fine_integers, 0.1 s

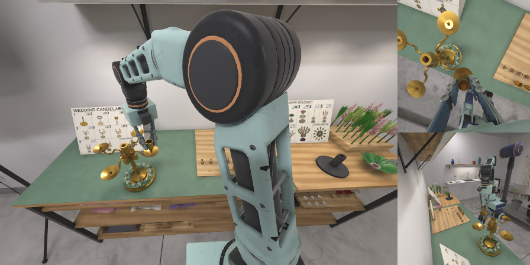R 413 322 284, 1 4 -100, 61 -79 -2, 30. Base. Camera 4 131 677, 77 -3 -64, -4 -100 0
41294,32224,28405,-29380,-10095,-391,2980,0,0,0

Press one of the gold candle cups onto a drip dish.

41098,32333,27205,-29379,-10108,-327,1832,2,-1,0
